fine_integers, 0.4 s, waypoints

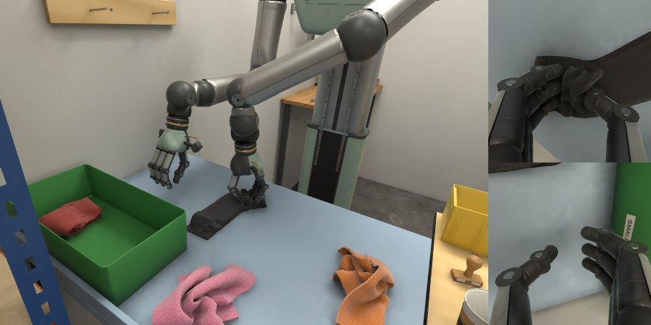R 539 -265 86, 24 0 -97, 97 0 24, 30, tips 0 -24 145, 23 23 147, 0 23 147, -23 23 147. L 402 -88 31, -8 6 -99, 79 -60 -10, 19, tips 0 19 145, 23 -17 147, 0 -17 146, -23 -17 147. Base. Camera 1044 293 506, -76 -48 -44, -55 83 5
53857,-26488,8572,20946,20887,2636,2972,0,-2434,14519,2303,2266,14668,0,2308,14666,-2303,2288,14677,40242,-8819,3121,-27265,-13613,721,1885,0,1912,14525,2303,-1745,14662,0,-1744,14629,-2303,-1726,14680,0,0,0

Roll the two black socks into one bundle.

53859,-26474,8574,20945,20886,2634,2959,0,-2364,14526,2303,2199,14665,0,2320,14661,-2303,2250,14671,43241,-10936,3815,-27988,-13976,-23,1797,0,1868,14480,2303,-1722,14666,0,-1721,14631,-2303,-1744,14696,1,6,3
